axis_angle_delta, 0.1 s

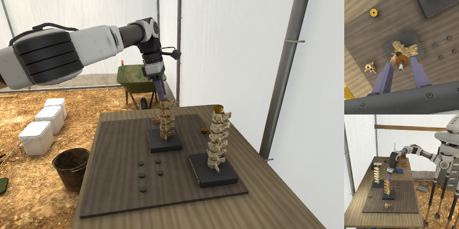R 793 -197 219, 14 -16 -98, -77 -64 0, 35. Base. Camera 293 -732 502, 64 62 -45, 70 -72 0

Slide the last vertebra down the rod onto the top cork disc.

position: -0.7 2.3 2.4; rotation: -0.11 -0.09 -0.99 5.4; gripper: 6.6
base: 0.0 0.0 0.0
